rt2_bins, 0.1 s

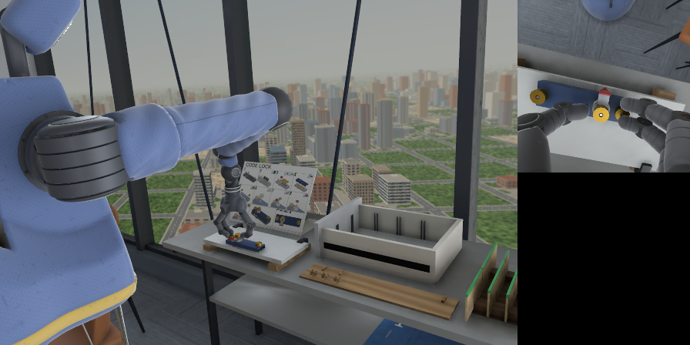R 756 248 74, -1 0 -100, -31 95 1, 44, tips 0 -33 158, 15 34 160, -15 34 160. Base. Camera -164 -959 684, 64 73 -23, 74 -67 -8

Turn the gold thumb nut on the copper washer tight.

0 128 137 128 128 128 128 179 128 128 128 128 128 128 128 128 128 128 128 128
